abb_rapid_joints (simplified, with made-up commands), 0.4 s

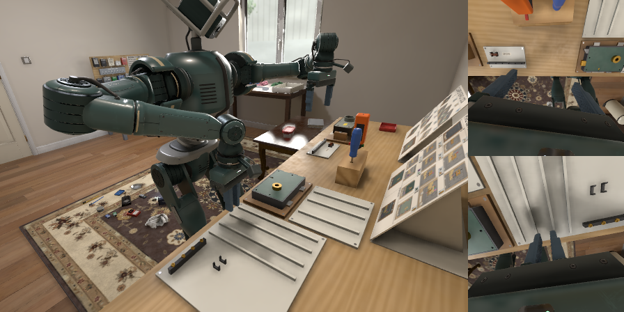R joints 100 61 -115 124 -95 74 -118, 364 -245 73, 0 1 -100, 1 -100 -1, 18. L joints 89 55 -68 113 -81 110 -132, 401 237 246, -1 0 -100, -22 -98 0, 110. Torso joints 379. Base. Camera 699 -649 454, -57 71 -42, 79 61 -3
T_ROB_R: MoveAbsJ [100.1,61.3,-115.2,124.0,-94.8,73.6,-118.3], v10, fine, tool0;
T_ROB_R: g_MoveTo 17.7;
T_ROB_L: MoveAbsJ [89.2,54.6,-68.2,113.3,-81.3,109.9,-132.4], v10, fine, tool0;
T_ROB_L: g_MoveTo 110.0;
Set_torso [379.2];
Set_base [0.0,0.0,0.0];

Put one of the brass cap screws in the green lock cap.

T_ROB_R: MoveAbsJ [100.1,76.3,-116.4,122.7,-96.8,75.1,-133.9], v300, fine, tool0;
T_ROB_L: MoveAbsJ [89.1,54.6,-68.3,113.3,-81.5,109.8,-132.5], v10, fine, tool0;
Set_base [0.0,-0.1,0.0];
